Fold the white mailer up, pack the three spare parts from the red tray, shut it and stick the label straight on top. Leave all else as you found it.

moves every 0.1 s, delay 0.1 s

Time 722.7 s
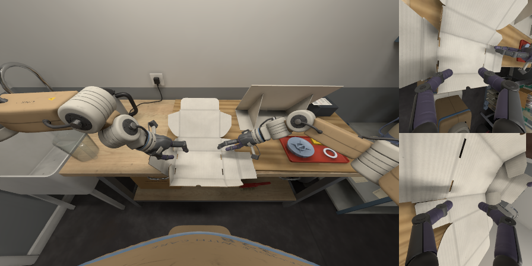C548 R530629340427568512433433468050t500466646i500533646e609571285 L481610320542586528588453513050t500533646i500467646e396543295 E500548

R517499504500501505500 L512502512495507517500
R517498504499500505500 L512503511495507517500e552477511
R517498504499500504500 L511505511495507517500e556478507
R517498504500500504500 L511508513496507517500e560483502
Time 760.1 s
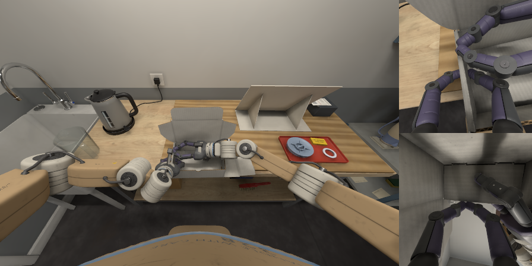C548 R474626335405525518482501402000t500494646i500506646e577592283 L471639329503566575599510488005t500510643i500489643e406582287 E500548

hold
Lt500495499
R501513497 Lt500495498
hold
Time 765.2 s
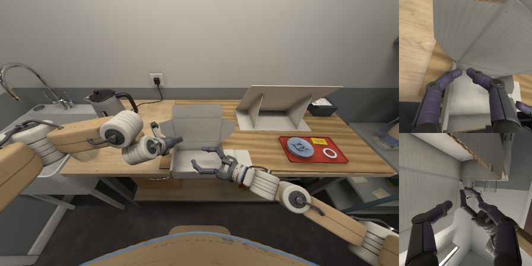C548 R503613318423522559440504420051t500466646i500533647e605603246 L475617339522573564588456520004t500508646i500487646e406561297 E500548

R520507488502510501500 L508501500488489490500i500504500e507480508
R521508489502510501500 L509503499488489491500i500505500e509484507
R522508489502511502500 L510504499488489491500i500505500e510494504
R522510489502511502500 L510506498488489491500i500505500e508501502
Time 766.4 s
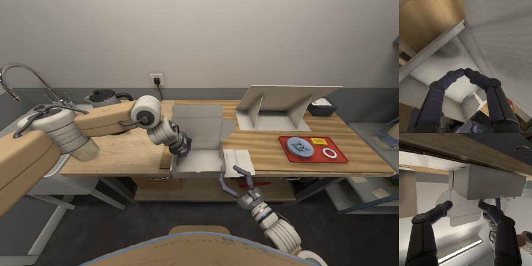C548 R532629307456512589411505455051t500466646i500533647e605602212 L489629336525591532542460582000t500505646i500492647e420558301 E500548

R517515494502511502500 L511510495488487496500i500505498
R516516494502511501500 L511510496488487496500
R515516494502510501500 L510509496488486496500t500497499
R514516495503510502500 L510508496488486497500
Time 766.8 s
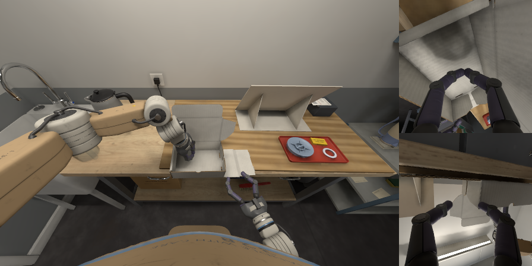C548 R540636305470509595405504469051t500466646i500533647e599603207 L494634334525595520522474594000t500505646i500492647e427560301 E500548

R512517496503510502500 L510507497488486497500
R510517496502510501500 L510506498488486498500i500504498
R508517496502511502500 L508507498490488499500t500497498
R507517497503511502500 L505509499493492499500t500498498
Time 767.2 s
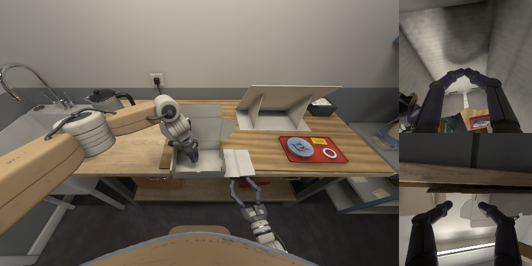C548 R545644304484504599401502484051t500466646i500533647e588606204 L498637333525597508502491600000t500505646i500492646e436561301 E500548

R504517498503510501500 L502512499496495499500
R502516499502510501500 L500515499
R500511499501507501500 L499511499
R499505498 L499504499
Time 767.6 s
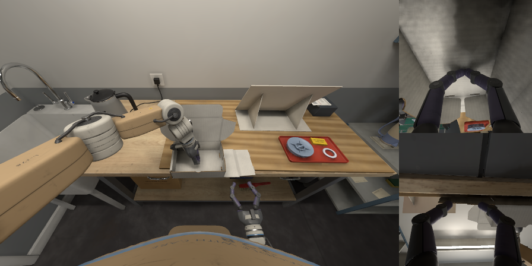C548 R547650304497500600400500497051t500466646i500533647e576608205 L499642333526597506497495600000t500505645i500492645e439563300 E500548

R500501499500501500500 Lt500487494i500519491
Lt500477487i500532480
Lt500473483i500537474
R499497505 Li500536475
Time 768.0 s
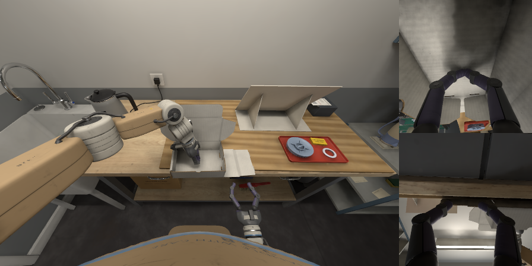C548 R547651304498500600400500498051t500466646i500533647e575609206 L499642333526597506497495600000t500504644i500494645e438563300 E500548

R499497514
R499496520 Li500537475
R500496522500501501500
R500493517500501496500
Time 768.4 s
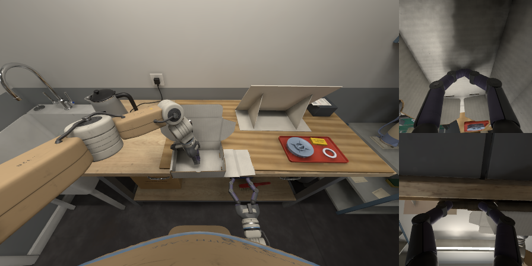C548 R547650310498500600400500498051t500466646i500533647e575610209 L499642333526596506497494600000t500503644i500494645e438563300 E500548

R499488509500500487500
R499485504501499482500
R500485503503499482500
R499486505505498482500 Lt500474484
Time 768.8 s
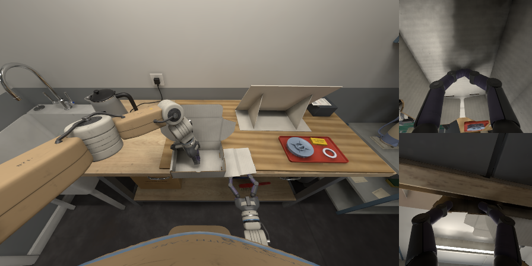C548 R547645315498499600402522498051t500466646i500533647e578610212 L499642333525596506497494600000t500503644i500494645e438563300 E500548

R498487507507498482500i500500499
R498487508508497483500
R497487508508497483500
R497488507508496483500
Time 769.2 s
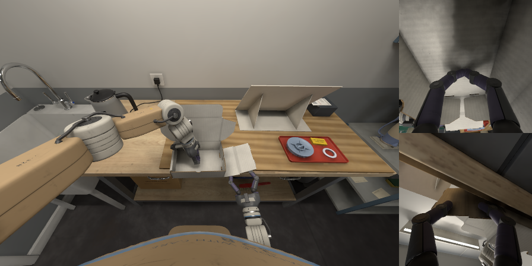C548 R546640318493491599410544498050t500466646i500533646e580611215 L499642333525596506497494600000t500503645i500494645e438563300 E500548

R496488506508495483500
R495489506507495483500i500499500
R494488506507494483500
R494489506506494483500
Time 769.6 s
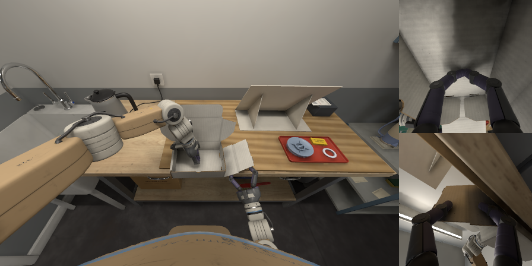C548 R544636320483483597424566498050t500466646i500533646e585611221 L499642333525597506497494600000t500503645i500494645e438563300 E500548

R494489506506494483500
R493490506506493483500i500500501
R492490506506492484500
R491490506505492484500
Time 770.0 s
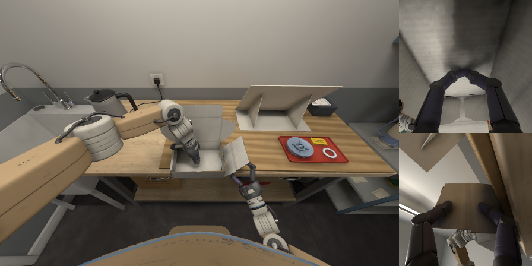C548 R542632323469480593444583499050t500466646i500533646e593610226 L499642333525597506497494600000t500503645i500494645e438563300 E500548

R491490506504493483500
R490491506504492483500
R490491506503492483500
R490492506503493483500
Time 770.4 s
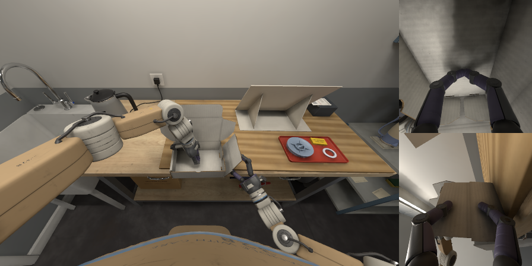C548 R537628326453486587470595499050t500466646i500533647e604605235 L499642333525597506497494600000t500503645i500494645e438563300 E500548

R489493506502493483500
R488493507501493482500
R489493506501493482500
R490494504501493483500
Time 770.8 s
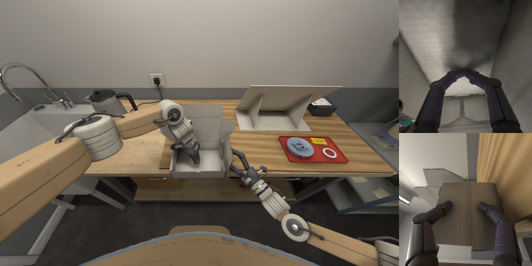C548 R533626329443496582492600499050t500466646i500533647e610601240 L499642333525597506497494600000t500503645i500494645e438563300 E500548

R492496502501494482500
R492497500500494481500
R493497499499495482500
R493498500499494482500
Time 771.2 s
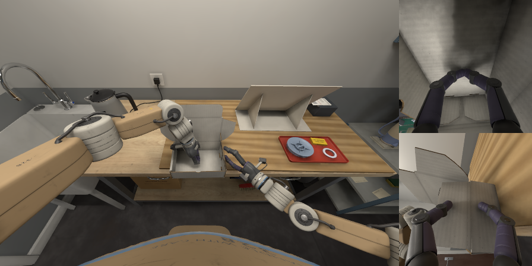C548 R530626330437512577519598500050t500466646i500533647e616596246 L499642333525597506497494600000t500503645i500494645e438563300 E500548

R494499500500493482500
R494499501500493481500
R494499501500493482500
R493500500500494482500
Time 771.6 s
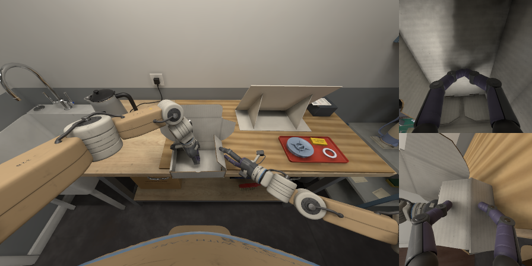C548 R528626330436529571544590503051t500466646i500533647e619591252 L499642333525597506497494600000t500503645i500494645e438563300 E500548

R493501500501496481500t500501500
R493502500502497481500
R493502499502498481500
R494503499502498481500t500501499
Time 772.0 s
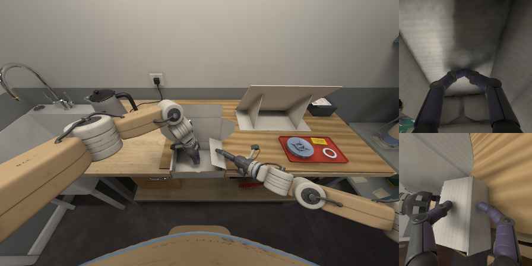C548 R526627330442545569567574508050t500466646i500533647e618588258 L499642333525597506497494600000t500503645i500494645e438563300 E500548

R494504499502498481500e489496523
R493504499502499480500e488488533
R494504499502499480500e485483537
R495504499502499481500t500500501e483484534
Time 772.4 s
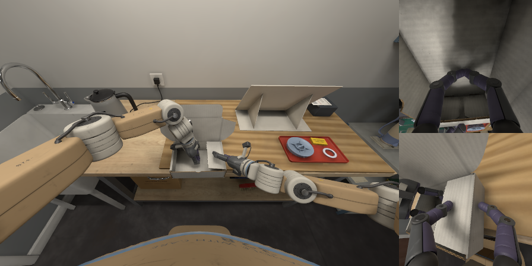C548 R524630330458558569587548512049t500467645i500533647e613584271 L499642333525597506497494600000t500503645i500494645e438563300 E500548

R495505498502500481500e479488531
R495506497502500481500t500499501e476491528
R495506497503500481500e474495523
R496505498502500486500e479499514
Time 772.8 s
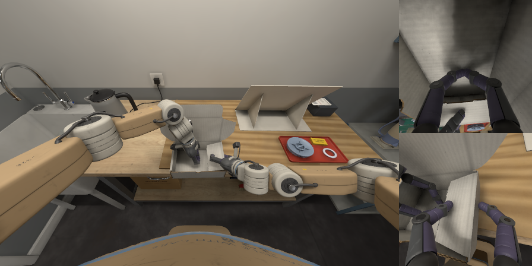C548 R523632330472565571596526514049t500467646i500533647e606580281 L499642333525597506497494600000t500503645i500494645e438563300 E500548

R498502498501501493500t500499500e489503504
hold
hold
R500501499i500498499
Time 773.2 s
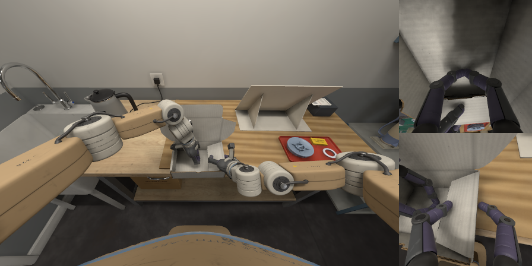C548 R523633330479566573598516513050t500466646i500533647e601579285 L499642333525597506497494600000t500503645i500494645e438563300 E500548

R501502499i500494499e502499500
R502503499i500495500e502496502
R503504498500500498500i500495500e500497502
R503505497500500495500i500495500e496501501
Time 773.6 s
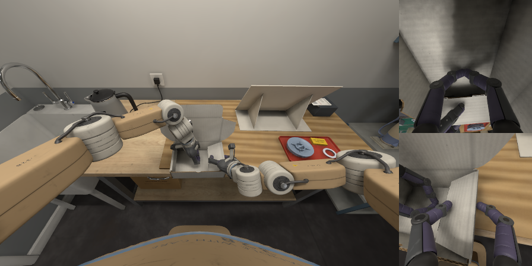C548 R523634330479566573598516514047t500465646i500529647e601578285 L499642333525597506497494600000t500503645i500494645e438563300 E500548

R503506497500501492500i500495500e492505501
R503506497501501491500i500495500e490508500
R503505498501501492500i500495500e491509499
R503504498501501493500i500495500e493509497
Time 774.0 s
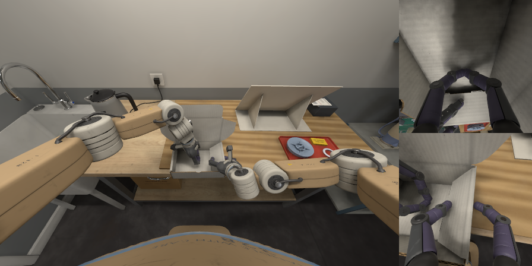C548 R525636329487567574599505513042t500465646i500523646e598579287 L499642333526596506497494600000t500503645i500494645e438563300 E500548

R503502498500501494500i500495500e494509496
R504502498500502495500i500495500
R503501499500502495500i500495500
R502501499501501494500t500501500i500495500
